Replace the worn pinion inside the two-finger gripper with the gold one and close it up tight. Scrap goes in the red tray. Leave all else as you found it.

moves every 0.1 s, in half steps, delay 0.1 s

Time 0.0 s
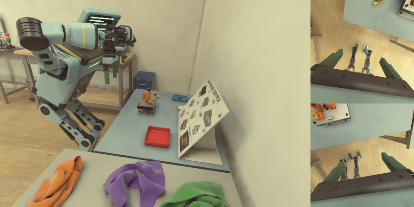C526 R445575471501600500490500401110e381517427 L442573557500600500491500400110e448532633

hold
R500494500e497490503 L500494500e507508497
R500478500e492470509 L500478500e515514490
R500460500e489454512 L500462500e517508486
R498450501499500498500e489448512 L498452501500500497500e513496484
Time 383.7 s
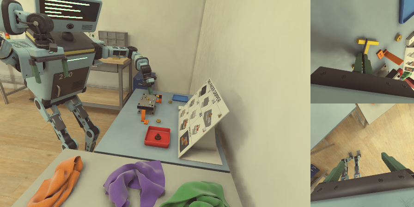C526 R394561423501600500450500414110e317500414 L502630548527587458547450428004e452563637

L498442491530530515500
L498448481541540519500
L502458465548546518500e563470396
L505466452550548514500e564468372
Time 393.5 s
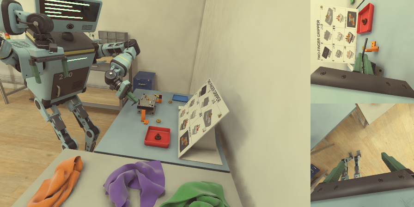C526 R394561423501600500450500414110e317500414 L481605465577551460453586519004e464540553

L488502510503538500500
L489502512503538500500
L490502513503540497500
L490500513503538497500
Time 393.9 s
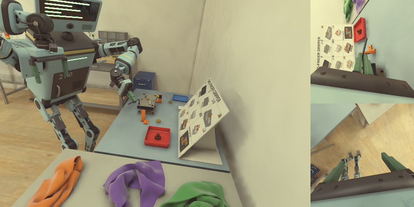C526 R394561423501600500450500414110e317500414 L478605467560551438460586533004e467539565

L494500512503524497500
hold
hold
hold
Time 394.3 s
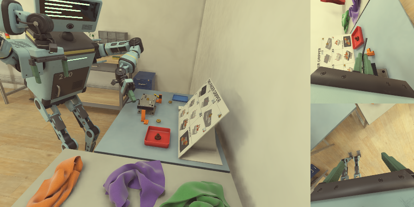C526 R394561423501600500450500414110e317500414 L477605467549551429467586538004e469539572

L504500505504484499500
L506498501504470499500e489486455
L506486501503476497500
L508470501502488499500
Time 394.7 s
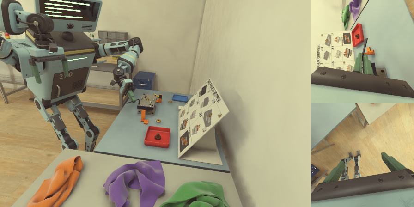C526 R394561423501600500450500414110e317499414 L477605467553551433464586537004e468538568

L516458500500484500500
L529458497500470500500
L555472489500460500500
L583488482500454500500e483502444
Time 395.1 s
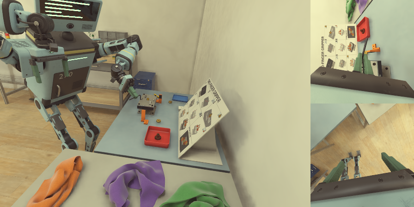C526 R394561424501600500450500413110e317499414 L481597467565552444458586531004e466533564

L592500480500454500500e483516437
L584506484502456499500e481524435
L557518491502462499500e481528438
L529530497500470500500
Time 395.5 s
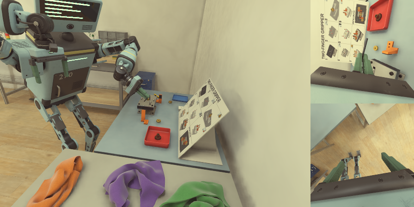C526 R394561423501600500450500414110e317500414 L499596463580552469450585515004e462536551

L511524501500482500500
hold
L500500500
hold
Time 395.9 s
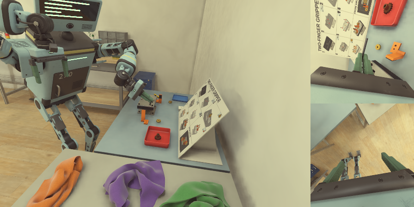C526 R394561423501600500450500413110e317499414 L503601463583552481449585508004e460541545

L499502498499502498500
L496512498497508500500
L496520498496514501500
L499518498496512501500
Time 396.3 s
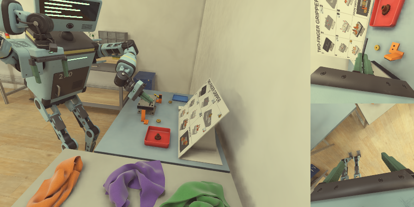C526 R394561423501600500450500414110e317499414 L502602463583551477449586509004e461541545

L502510499
L502506499
L500508500
hold
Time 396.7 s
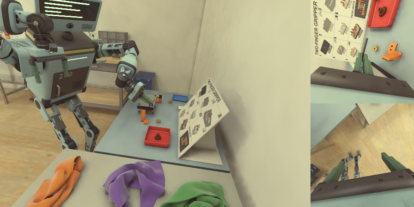C526 R394561423501600500450500414110e317499414 L502604462582551473449586510004e462543547

hold
L496502501500514500500
L491502502500528500500
L490500503498534501500
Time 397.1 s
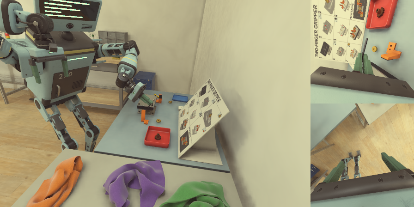C526 R394561423501600500450500413110e317499414 L502605462580551467451586513004e463543549

L488500504500536503500e519486552
L488502507501540502500e515486554
L488502507502540499500e514490553
L488500510502538499500
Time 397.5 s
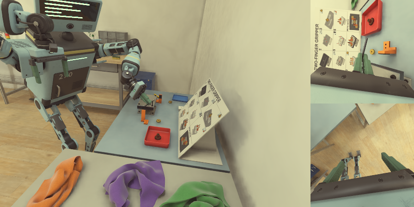C526 R394561423501600500450500414110e317500414 L500605463570551449455586524004e466540560

L488500510503538500500
L489500512503540500500
L490500513502540499500
L491500515502540499500
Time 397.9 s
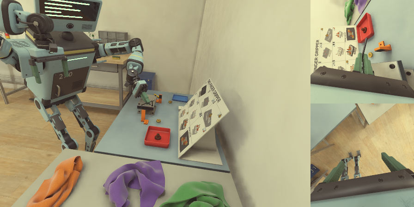C526 R394561423501600500450500414110e317499414 L497605464550551430464586536004e469540571

L491500515502536499500
L494500512503522497500
L498500510503510497500
hold
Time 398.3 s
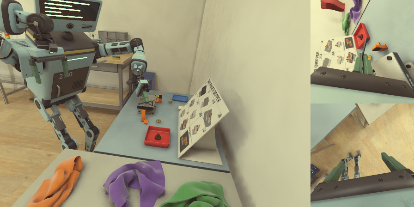C526 R394561423501600500450500414110e317499414 L496605466535551421471586542004e470541578

hold
L504500502503484497500
L507498499503470497500
L506484501502476499500e492478478
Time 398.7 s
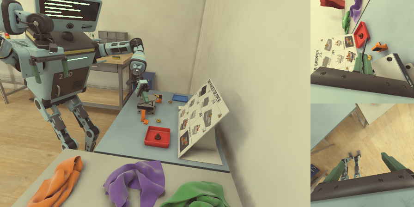C526 R394561423501600500450500414110e317499414 L496605465541551424469586541004e469540577

L504466505500488500500
L501456517500484500500
L494456533500474500500
L485474561500464500500
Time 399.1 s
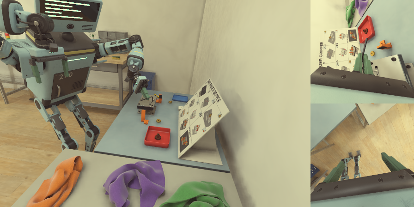C526 R394561424501600500450500413110e317500414 L497598468551551431464586537004e468535575

L476492586502460499500
L475500600502458499500e498490530
L475500602500458500500e497488528
L474502598500458500500e504508530
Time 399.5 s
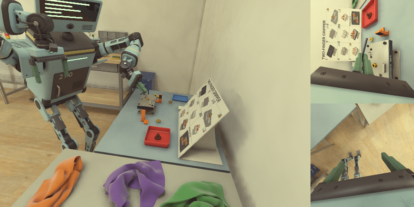C526 R394561423501600500450500413110e317500414 L492596487569551449455586525004e467531581

L476508591500460500500e508528522
L484522567500464500500
L493532536500472500500
L497524512502484499500
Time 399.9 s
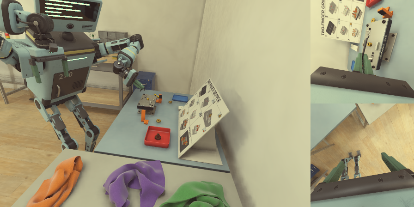C526 R394561424501600500450500413110e317500414 L487599504580551470450586511004e468534585

L500510503
hold
hold
L499510498497508503500
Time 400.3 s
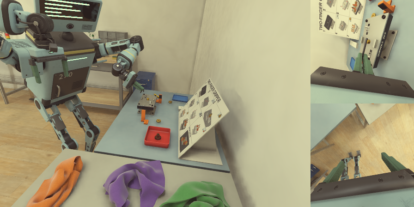C526 R394561423501600500450500414110e317500414 L487601505582551474450586509004e469536582

L500520497494514502500
L502518499496512501500
L503510497
L502506499
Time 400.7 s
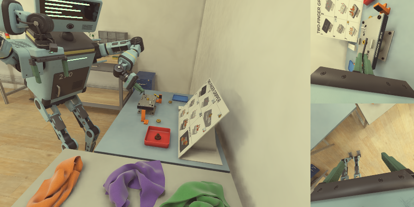C526 R394561424501600500450500413110e317500414 L487604504579551466450586511004e469539586

L500508500
L500508500
hold
hold
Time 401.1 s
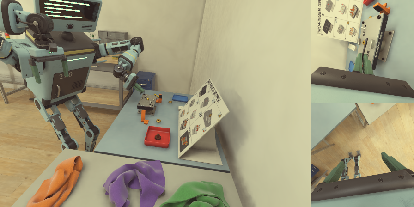C526 R394561423501600500450500414110e317500414 L487604504580550466451586511004e469539586

L500492500
L498478501
L500476500
hold
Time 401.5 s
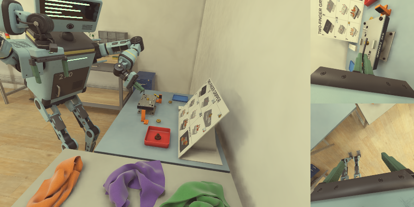C526 R394561423501600500450500413110e317500414 L487601504579551466449586511004e469538587

hold
hold
L500512500499504498500e501504502
L498520501497510497500e500508503
L498518501e501508504
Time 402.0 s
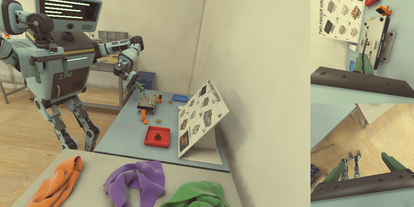C526 R394561423501600500450500414110e317500414 L487601504579551466450586511004e469538587

L502510499e501506502
L500506497e501504494
L500508500e501508494
L498508501500500500500
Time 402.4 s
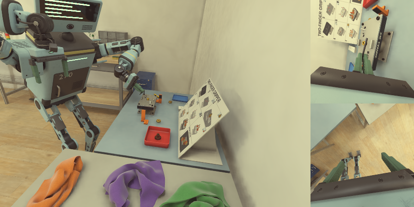C526 R394561423501600500450500413110e317500414 L487604504579549462452587512004e469539588

hold
hold
L500502500
L498502501498502501500
L496502501498516501500e499510534
